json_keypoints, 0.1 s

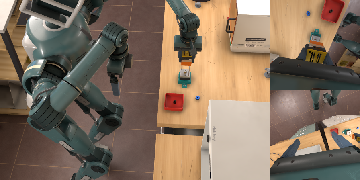R 320 -206 372, 0 0 -100, 0 100 0, 110. L 514 126 135, 0 0 -100, -99 -11 0, 42. Base. Camera 586 -1044 1448, -15 59 -79, 98 20 -4
{"right": {"points": [319.7, -206.6, 492.4, 319.7, -271.3, 372.2, 319.8, -141.3, 372.6]}, "left": {"points": [514.5, 126.0, 255.3, 483.3, 122.6, 135.4, 544.6, 129.6, 135.1]}, "base": [0.0, 0.0, 0.000]}

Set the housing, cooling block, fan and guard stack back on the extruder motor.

{"right": {"points": [319.5, -206.9, 492.3, 319.5, -271.5, 372.2, 319.6, -141.5, 372.5]}, "left": {"points": [513.5, 125.7, 253.3, 487.3, 122.9, 133.4, 538.6, 128.8, 133.2]}, "base": [0.2, -0.1, 0.000]}
